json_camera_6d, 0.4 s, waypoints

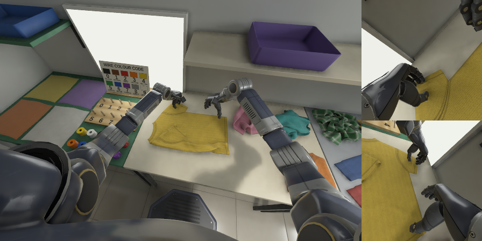R 178 -51 734, 9 68 72, -54 -57 61, 87, tips 15 -4 124, 21 98 125, 4 98 125, -12 99 121, -27 97 106. L -25 -101 846, 1 57 82, -45 74 -50, 28, tips 15 -27 123, 21 -69 125, 4 -72 125, -13 -68 122, -28 -70 109. Base. Head 11 55. Camera 1411, 0 -57 -82
{"right": {"position": [0.178, -0.051, 0.734], "rotation": [-0.834, 0.450, -0.318, -0.543, -0.574, 0.612], "gripper": 0.087, "thumb": [0.015, -0.004, 0.124], "index": [0.021, 0.098, 0.125], "middle": [0.004, 0.098, 0.125], "ring": [-0.012, 0.099, 0.121], "little": [-0.027, 0.097, 0.106]}, "left": {"position": [-0.025, -0.101, 0.846], "rotation": [0.895, 0.364, -0.256, -0.446, 0.740, -0.504], "gripper": 0.028, "thumb": [0.015, -0.027, 0.123], "index": [0.021, -0.069, 0.125], "middle": [0.004, -0.072, 0.125], "ring": [-0.013, -0.068, 0.122], "little": [-0.028, -0.070, 0.109]}, "base": [0.000, 0.000, 0.000], "head": [0.197, 0.958]}

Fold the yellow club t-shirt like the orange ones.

{"right": {"position": [0.178, -0.051, 0.735], "rotation": [-0.834, 0.450, -0.318, -0.543, -0.574, 0.612], "gripper": 0.088, "thumb": [0.015, -0.004, 0.124], "index": [0.021, 0.099, 0.125], "middle": [0.004, 0.098, 0.125], "ring": [-0.012, 0.100, 0.121], "little": [-0.028, 0.099, 0.105]}, "left": {"position": [-0.027, -0.097, 0.847], "rotation": [0.896, 0.364, -0.256, -0.445, 0.739, -0.507], "gripper": 0.000, "thumb": [0.018, -0.052, 0.116], "index": [0.021, -0.054, 0.122], "middle": [0.004, -0.060, 0.123], "ring": [-0.013, -0.062, 0.122], "little": [-0.028, -0.064, 0.109]}, "base": [0.000, 0.000, 0.000], "head": [0.197, 0.958]}
